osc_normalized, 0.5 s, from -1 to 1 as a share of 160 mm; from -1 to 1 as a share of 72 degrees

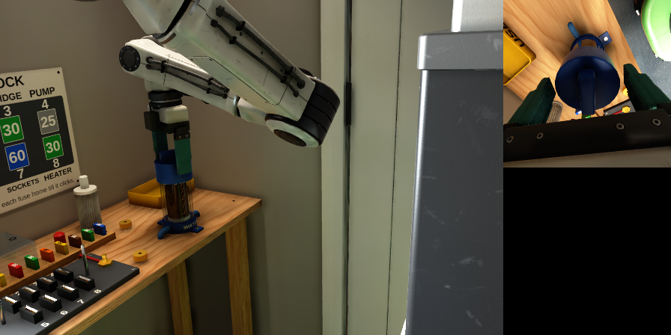R 526 -335 150, 0 0 -100, -90 44 0, 94. Base. Camera -60 367 405, 47 -83 -29, -88 -48 -5

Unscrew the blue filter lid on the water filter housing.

[0.000, -0.002, -0.002, 0.002, 0.000, -0.791, -1.00, 0.000, 0.000, 0.000]
